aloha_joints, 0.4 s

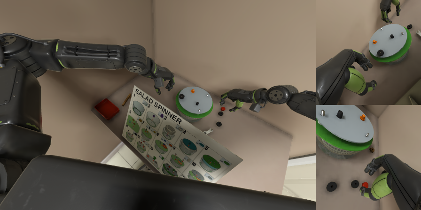R joints 84 69 -105 99 98 -34 -21, 484 -305 86, 0 0 -100, 74 68 0, 38, tips 15 20 124, 24 73 126, 7 73 125, -10 40 66, -22 39 60. L joints 95 39 -99 115 69 -52 38, 452 35 196, 1 0 -100, -67 74 -1, 34, tips 15 -23 124, 23 -71 125, 6 -71 125, -10 -40 66, -21 -39 60. Torso joints 447. Base. Head 9 56. Camera 94 9 603, 55 8 -83, 15 -99 0
[1.663, 0.674, -1.726, 2.013, 1.203, -0.901, 0.656, 0.35, 0.015, -0.023, 0.124, 0.023, -0.071, 0.125, 0.006, -0.071, 0.125, -0.010, -0.040, 0.066, -0.021, -0.039, 0.060, 1.462, 1.207, -1.833, 1.720, 1.706, -0.594, -0.360, 0.40, 0.015, 0.020, 0.124, 0.024, 0.073, 0.126, 0.007, 0.073, 0.125, -0.010, 0.040, 0.066, -0.022, 0.039, 0.060, 0.447, 0.000, 0.000, 0.000, 0.150, 0.978]

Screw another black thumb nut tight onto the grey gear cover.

[1.663, 0.674, -1.726, 2.014, 1.203, -0.901, 0.656, 0.35, 0.016, -0.023, 0.124, 0.023, -0.071, 0.125, 0.006, -0.071, 0.125, -0.010, -0.040, 0.066, -0.021, -0.039, 0.060, 1.372, 1.171, -1.842, 1.670, 1.690, -0.503, -0.389, 0.40, 0.015, 0.020, 0.124, 0.023, 0.073, 0.126, 0.007, 0.073, 0.125, -0.010, 0.040, 0.066, -0.021, 0.039, 0.060, 0.447, 0.000, 0.000, 0.000, 0.150, 0.978]
